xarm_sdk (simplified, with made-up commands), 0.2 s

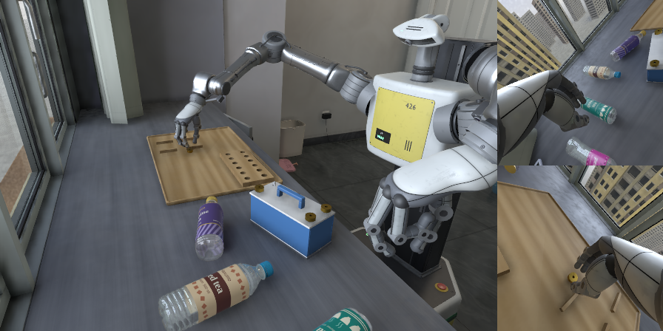R 704 -452 48, 0 0 -100, 94 33 0, 29, tips 15 28 134, 26 73 135, 7 73 135, -11 43 71. L 721 483 233, 0 0 -100, -87 50 0, 24, tips 15 -31 134, 26 -70 135, 7 -71 136, -11 -43 71. Base. Camera 1076 702 521, -43 -79 -43, -88 48 0
right.set_servo_cartesian([704.2, -452.1, 48.1, -180.0, -0.2, 109.5])
right.set_gripper_position(235)
right.move_thumb(14.8, 28.0, 134.3)
right.move_index(25.6, 72.7, 135.4)
right.move_middle(6.9, 73.1, 135.4)
right.move_ring(-11.0, 43.5, 71.3)
left.set_servo_cartesian([721.0, 483.1, 233.0, 179.9, -0.2, -119.9])
left.set_gripper_position(193)
left.move_thumb(15.3, -30.7, 134.3)
left.move_index(25.6, -70.3, 135.2)
left.move_middle(6.9, -70.5, 135.5)
left.move_ring(-10.7, -43.0, 70.9)
base.move(0.0, 0.0, 0.0)

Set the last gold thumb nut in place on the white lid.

right.set_servo_cartesian([705.8, -450.8, 48.2, -180.0, -0.2, 109.5])
right.move_thumb(14.4, 28.2, 134.2)
right.move_index(25.8, 73.3, 135.4)
right.move_middle(6.9, 73.2, 135.4)
right.move_ring(-11.0, 43.5, 71.4)
left.set_servo_cartesian([721.1, 482.8, 233.1, 179.9, -0.2, -119.9])
left.set_gripper_position(192)
left.move_thumb(15.1, -30.8, 134.3)
left.move_index(25.6, -69.9, 135.2)
left.move_middle(6.8, -70.5, 135.6)
left.move_ring(-10.7, -43.0, 71.0)
base.move(0.2, -0.1, 0.0)
